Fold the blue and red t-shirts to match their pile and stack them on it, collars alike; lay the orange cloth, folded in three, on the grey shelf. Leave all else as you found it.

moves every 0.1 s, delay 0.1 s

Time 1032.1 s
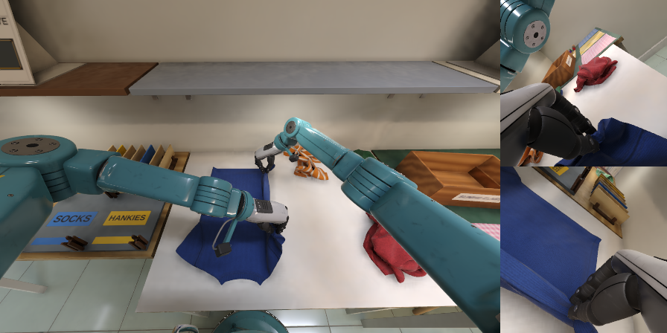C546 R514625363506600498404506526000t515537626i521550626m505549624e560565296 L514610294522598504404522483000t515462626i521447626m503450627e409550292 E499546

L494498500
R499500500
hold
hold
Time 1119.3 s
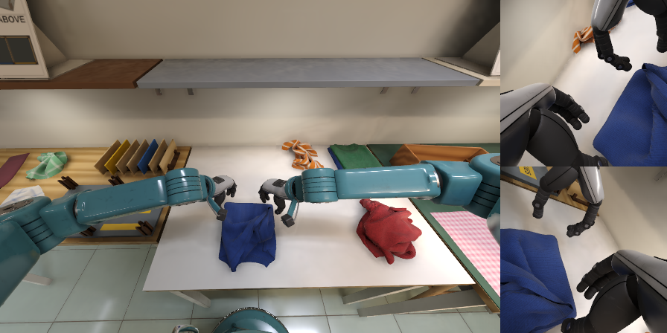C546 R516619317500600500434500575039t515520625i521574625m504574625e603553285 L479617320500600500458500409052t515487624i521420625m504420625e398573278 E499546

R500509497500483500500t500508498i500494499m500496499e501492501
R500511497500484500500t499495501i500502501m500500501
R500512498500486500500
R500511499500490500500
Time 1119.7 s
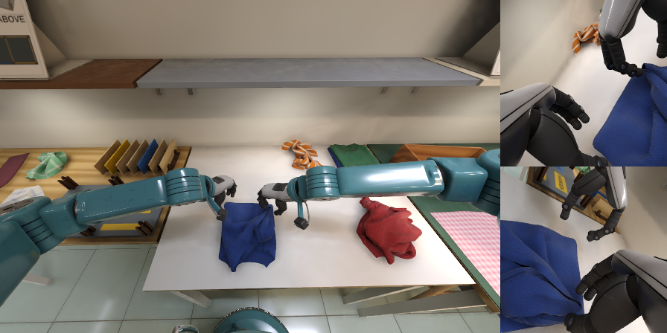C546 R516623316500600500418500557031t515525624i521571625m504572625e603550285 L479617320500600500458500409052t515487624i521420625m504420625e398573278 E499546

R500508499500494500500t500497500
R500504499499497500500
hold
hold
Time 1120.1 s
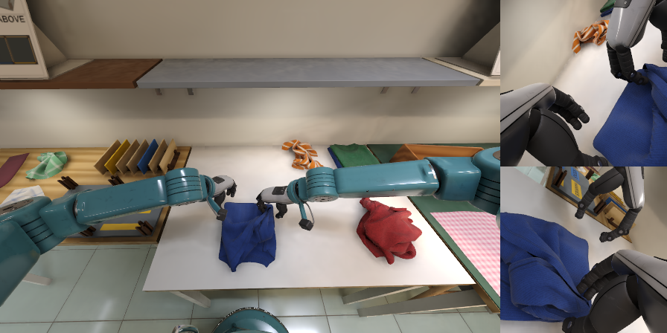C546 R516626316500600500413500550037t515521624i521573626m504573626e602550286 L479617320500600500458500409052t515487624i521420625m504420625e398573278 E499546

Rt500503500i500496500m500497500
Rt500505500i500494500m500494500
Ri500494500
Rt500504500i500494500m500494500
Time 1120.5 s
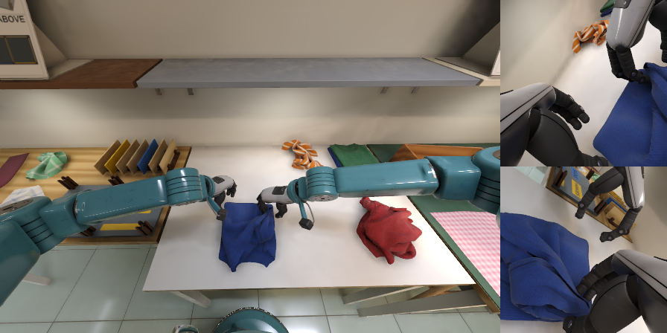C546 R516626315500600500413500550028t515524624i521568626m504568626e602550286 L479617320500600500458500409052t515487624i521420625m504420625e398573278 E499546

Rt500504500i500494500m500494500
Rt500504500i500494500m500494500
Rt500504500i500494500m500494500
Rt500504500i500494500m500494500
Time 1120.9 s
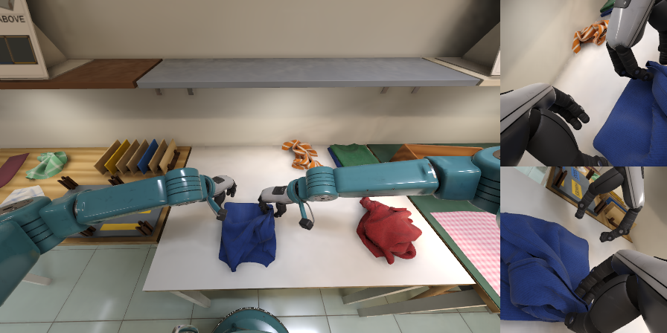C546 R516626315500600500413500550018t515528624i521561626m504561626e602550286 L479617320500600500458500409052t515487624i521420625m504420625e398573278 E499546

Rt500504500i500494500m500494500
Rt500504500i500493499m500494499
Rt500505500i500493499m500494499
Rt500505500i500494500m500494500
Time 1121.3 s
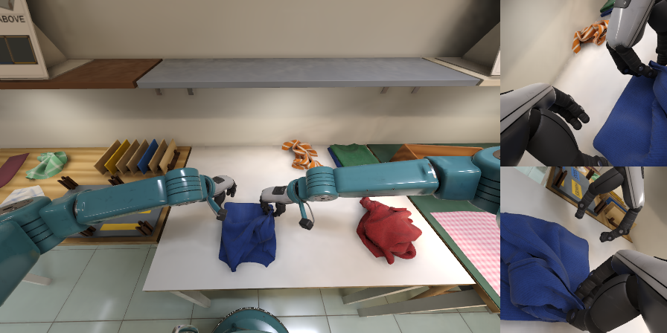C546 R516626315500600500413500550006t515533624i521553625m504554625e602550286 L479617320500600500458500409052t515487624i521420625m504420625e398573278 E499546

Rt500505500i500495500
Rt500505500i500495499m500495500
Rt500506500m500495500
Rt500504499i500498499m500498499
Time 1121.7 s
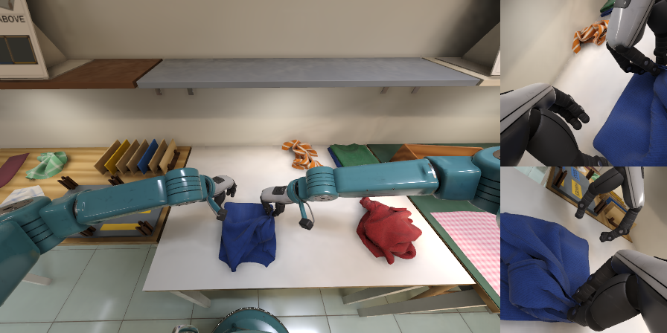C546 R516626315500600500413500550000t515535625i521550626m504550626e602550286 L479617320500600500458500409052t515487624i521420625m504420625e398573278 E499546

Rt501516495i499490496m500495497
Rt503528489i498482492m501490494
Rt504536483i497478488m501487493
hold
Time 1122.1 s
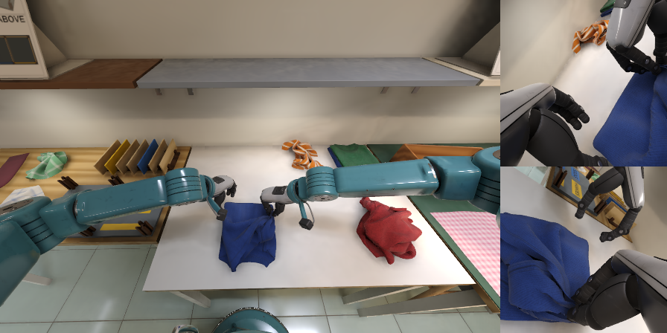C546 R516626315500600500413500550000t515535625i521548625m505548626e602550286 L479617320500600500458500409052t515487624i521420625m504420625e398573278 E499546

hold
Rt504535484
hold
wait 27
R500495499501500501500
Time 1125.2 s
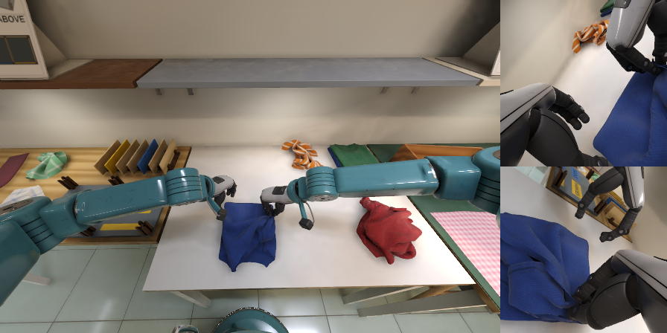C546 R516626315500600500413500550000t515536625i521549625m504547625e602550286 L479617320500600500458500409052t515487624i521420625m504420625e398573278 E499546

R501488498501499502500
R502482495502499503500
R502479492502498504500
R503479487502496504500
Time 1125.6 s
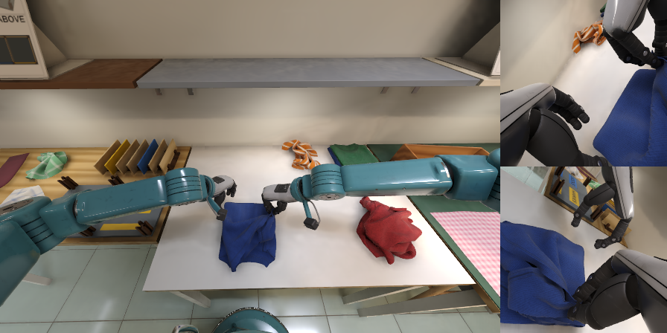C546 R517619313496600502412495548000t515536625i521549625m504547625e606548283 L479617320500600500458500409052t515487624i521420625m504420625e398573278 E499546

R503481484502494504500
R503485481502491504500
R503489478501490504500
R503494476501492504500
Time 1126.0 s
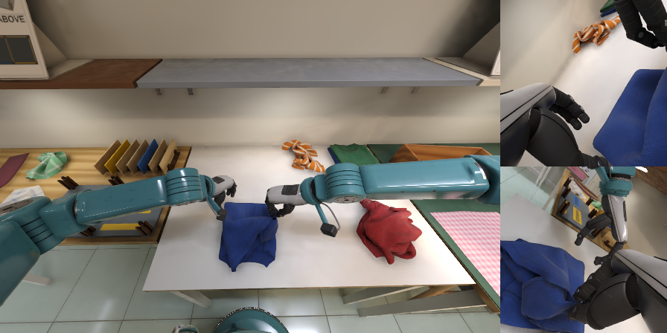C546 R518612306490599505408489537000t515536625i521549625m504547625e612544278 L479617320500600500458500409052t515487624i521420625m504420625e398573278 E499546

R502499475501496504500e511503488
R502506476501498504500
R501511478501499504500
R500514479500500503500
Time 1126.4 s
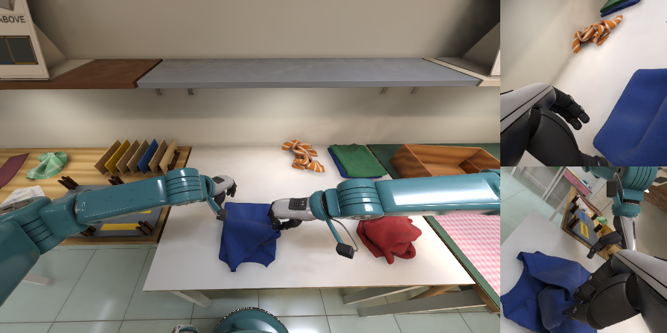C546 R518614296484598506407482533000t515536625i521549625m504547625e616549273 L479618320500600500458500409052t515487624i521420625m504420625e398573278 E499546

R500516480500500503500
R500518481501500503500
R501518482502501504500
R500519484502502504500i497477488
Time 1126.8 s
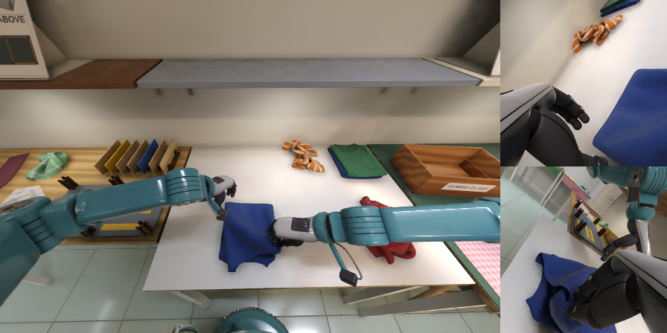C546 R518621287479597508408478533000t515536625i521549625m504546625e619558267 L479618320500600500458500409052t515487624i521420625m504420625e398573278 E499546

R500520486501502504500
R500517489501502503500
R500512493501501502500
R500507497
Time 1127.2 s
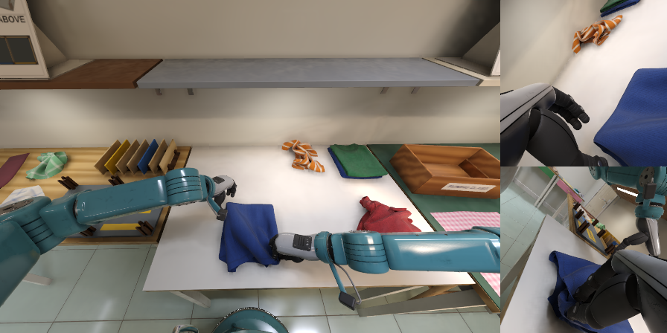C546 R518628283475596510410473535000t515536625i521549625m504546625e620565261 L479617320500600500458500409052t515487624i521420625m504420625e398573278 E499546

hold
hold
hold
R498501501499501498500t504533485i497478489m501492495
R497502502499501496500t502522491i498488495m500500498
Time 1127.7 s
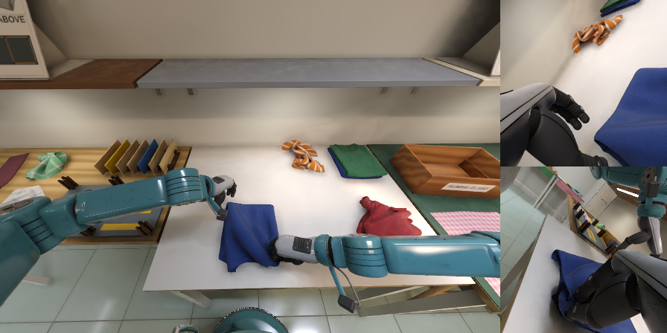C546 R518629283475596510410473535000t515536625i521549625m504546625e619566261 L479617320500600500458500409052t515487624i521420625m504420625e398573278 E499546

R498502502498500495500t500499498i500509500m500515501 L500500500
R499501502498500494500t500482500i500524500m499529502
R499500501498500494500t500478500i501525500m501524501
R499500500497500494500i501519499
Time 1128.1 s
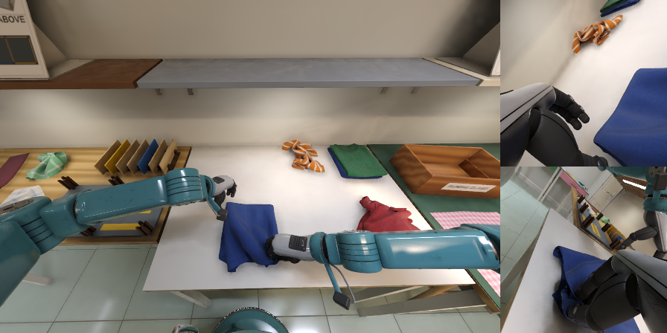C546 R517630283483598507409481536018t515530624i521562626m503564626e617566266 L479617320500600500458500409052t515487624i521420625m504420625e398573278 E499546

R500500500497500494500t500492500i500509500m501508500
R500499500498500495500
R500498500499500496500i500501500e496494509
Rm500501500
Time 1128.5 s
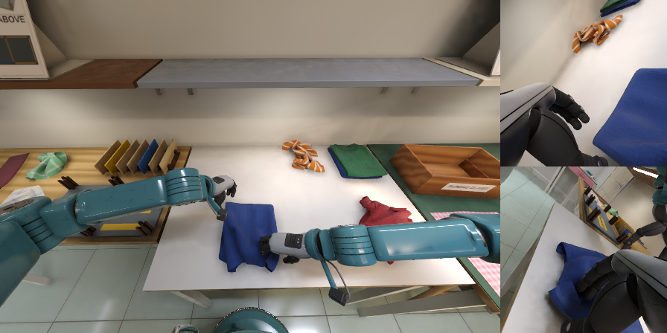C546 R517630283490599504408490537044t515517625i521577626m504576625e614564270 L479617320500600500458500409052t515487624i521420625m504420625e398573278 E499546

R501498501499500498500
R501498501499500498500
R501495501500499498500
R501492501500498499500
